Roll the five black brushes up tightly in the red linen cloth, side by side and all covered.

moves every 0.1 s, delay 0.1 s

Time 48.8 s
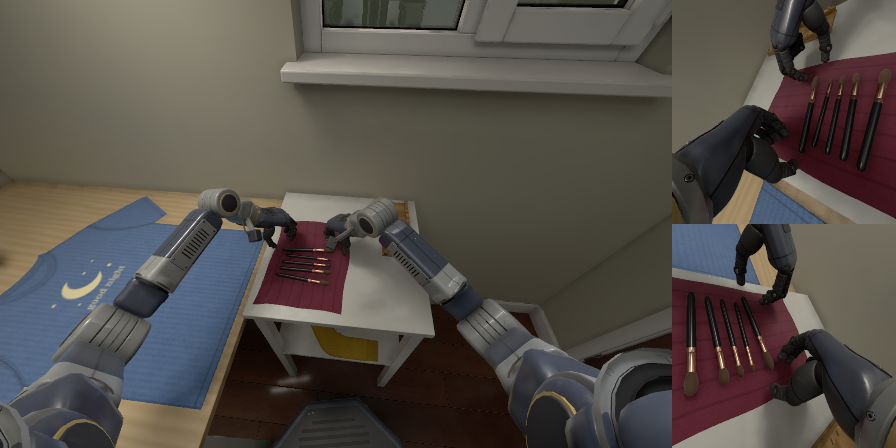C549 R502646358500600500439500579039t515520625i524574625m507574626r490540566l479539559e572616286 L459646363500600500421500439039t515480624i521426625m504426625r488425622l472424609e407605279

R500510493 L500510495
R499503488 L499503487e495504491
R498499484 L498499484500500499500
R499499483 L498498484
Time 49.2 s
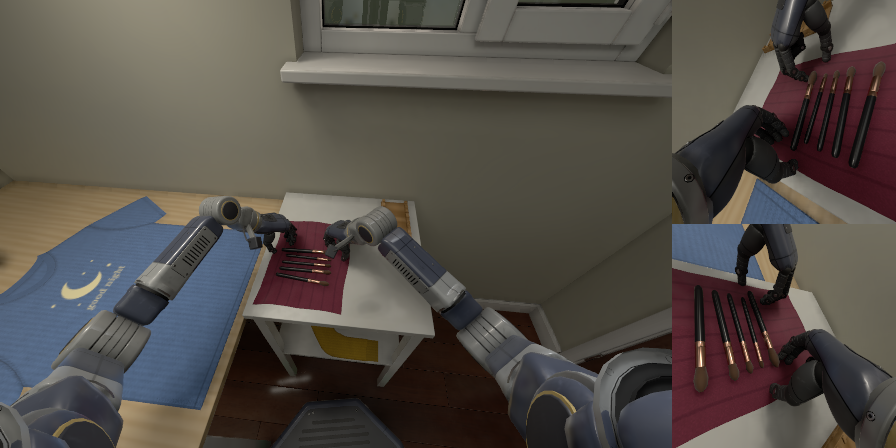C549 R501650355500600500439500579039t515520625i524574625m507574626r490540566l479539559e572618282 L459649361500600500421500439039t515480624i521426625m504426625r488425622l472424609e407606276

R499499484 L499499483
R498499485 L499500484
R498500484 L498500485
R499499485 L498498485
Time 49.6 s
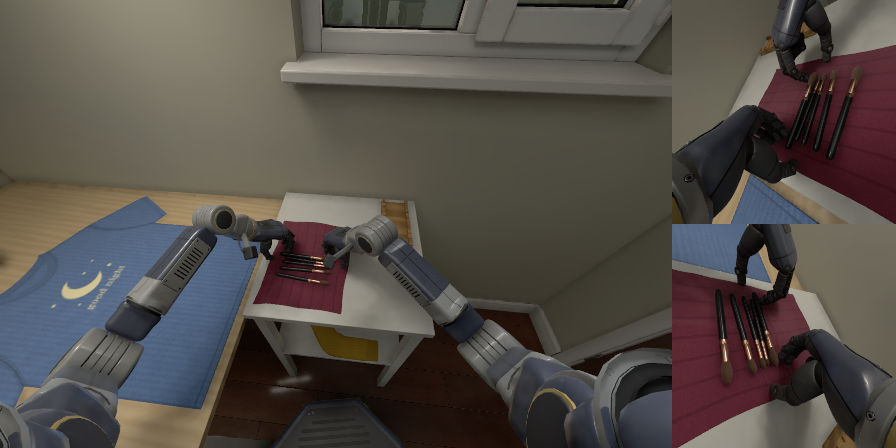C549 R501649348500600500439500579039t515520625i524574625m507574626r490540566l479539559e572621278 L458649354501600500421501439039t515480624i521426625m504426625r488425622l472424609e405609270

R500491492e503498501 L499490491
R500484495 L500484495
R499487484 L498487485
R497495469 L496495469e493508476
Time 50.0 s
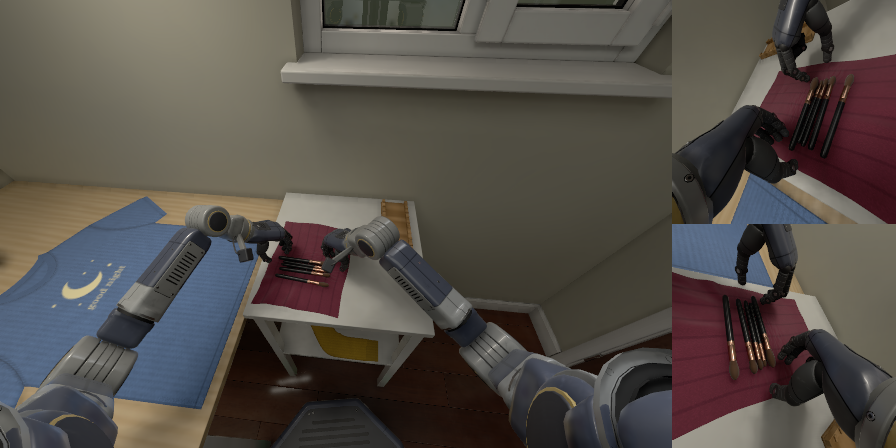C549 R500645344500600500439500579039t515520625i524574625m507574626r490540566l479539559e572622277 L458645350501600500421501439039t515480624i521426625m504426625r488425622l472424609e404610268

R496498461 L494498460
R496498460 L494498459
R496499462 L495499461
R497501464e491511469 L495500463
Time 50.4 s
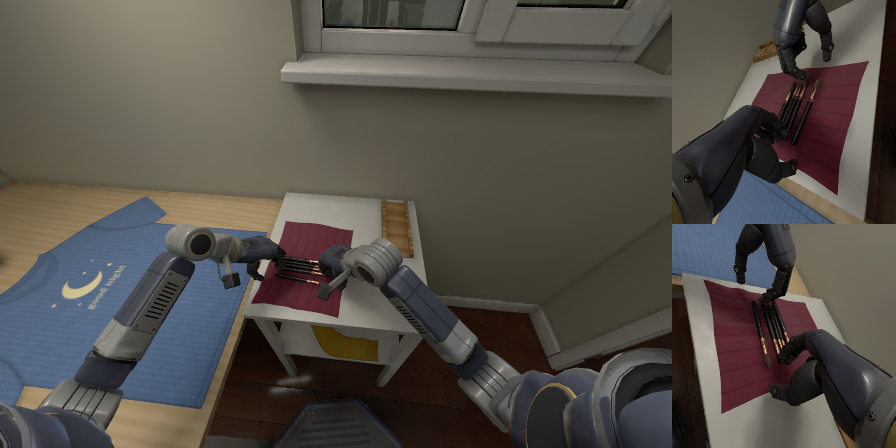C549 R498644328500600501439499579039t515520625i524574625m507574626r490540566l479539559e570627266 L455644333501600501421501438039t515480624i521426625m504426625r488425622l472424609e403615254

R498504471 L496503470
R499506479 L497506479
R499504489 L499505489
hold
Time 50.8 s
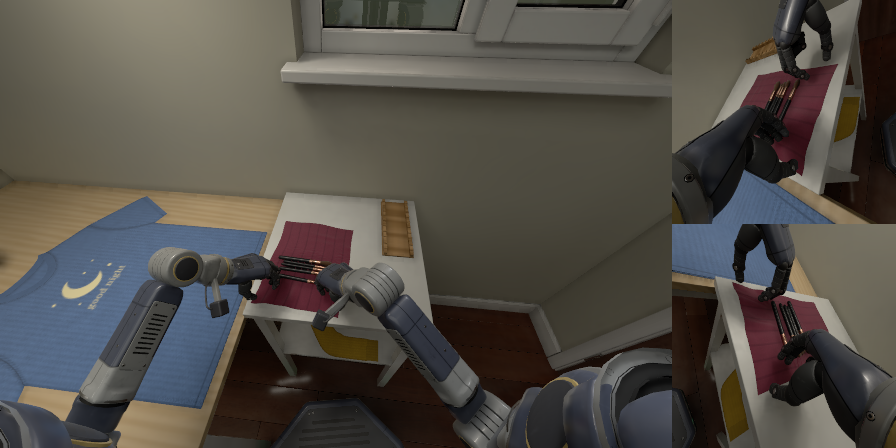C549 R497646317500600500439500579039t515520625i524574625m507574626r490540566l479539559e565631251 L453646322501600501421501438039t515480624i521426625m504426625r488425622l472424609e406621241

hold
R501500499
hold
R500500498
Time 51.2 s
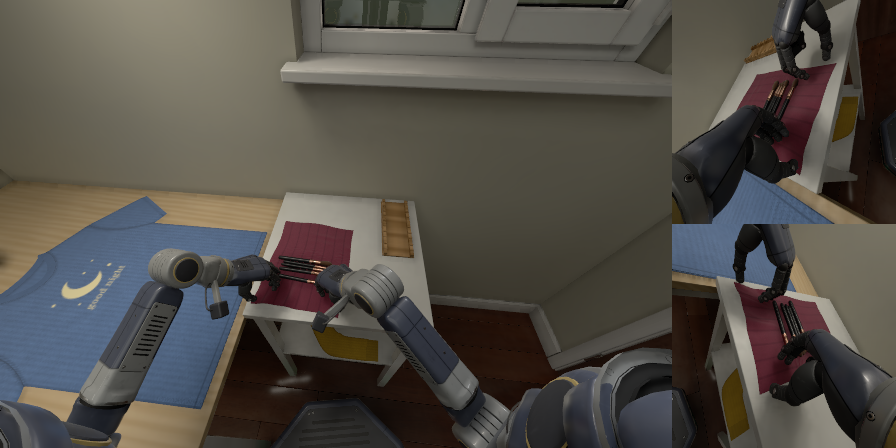C549 R497646316500600500439500579039t515520625i524574625m507574626r490540566l479539559e564632250 L453646322501600500421501439039t515480624i521426625m504426625r488425622l472424609e406621240

R499505495500503500500 L499503500500503501500
R497508493500505500500 L497508501500505501500
R498509495 L497510500
R500508498500501500500 L500509499500501500500
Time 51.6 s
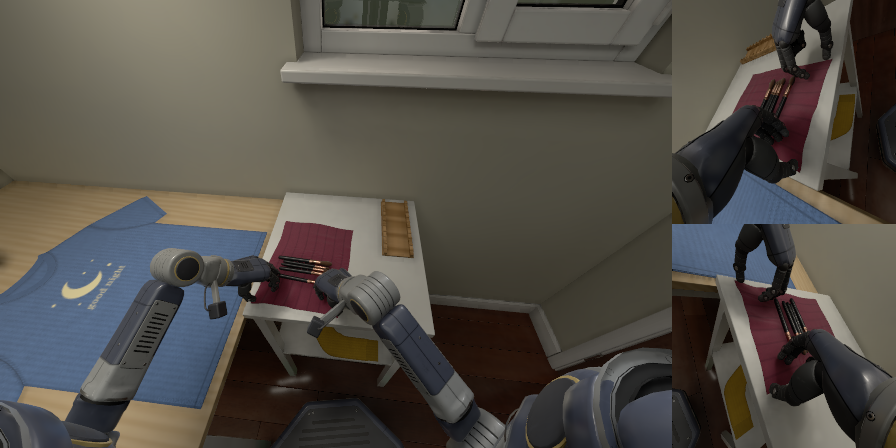C549 R496648315500600500442500582039t515520625i524574625m507574626r490540566l479539559e560632245 L452648322500600500418500442039t515480624i521426625m504426625r488425622l472424609e406620241

R500505499 L501505499
hold
R501502499500500500500
Rm499500500
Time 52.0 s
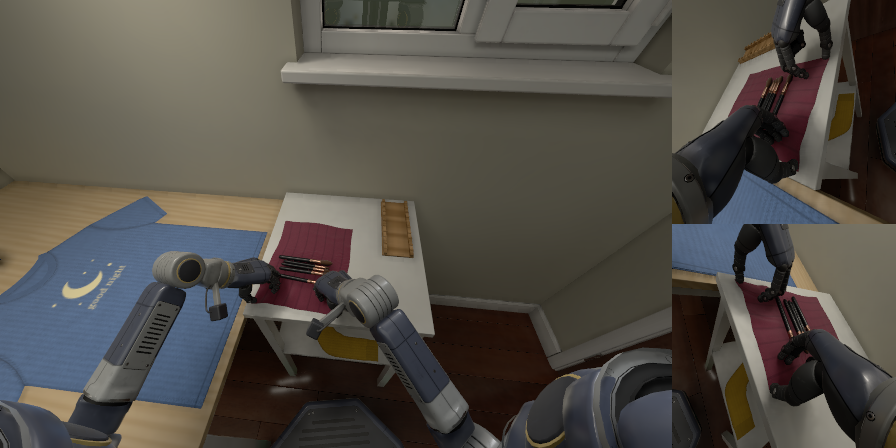C549 R496650315500600500443500582039t515520625i524574625m507574626r490540566l479539559e556633240 L452650322500600500418500443039t515480624i521427625m504427625r488425622l472424609e407621240

Rt500499500
hold
Lm500499500
Rt500499500
